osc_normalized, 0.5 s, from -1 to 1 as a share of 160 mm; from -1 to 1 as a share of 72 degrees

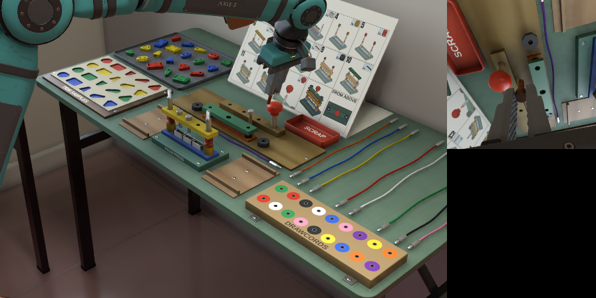R 840 -62 141, -1 29 -96, -100 -1 0, 12. Base. Camera -114 -1031 811, 55 65 -52, 77 -64 1

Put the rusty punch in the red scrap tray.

[0.473, -0.182, -0.280, 0.167, 0.001, -0.001, 0.88, 0.000, 0.000, 0.000]
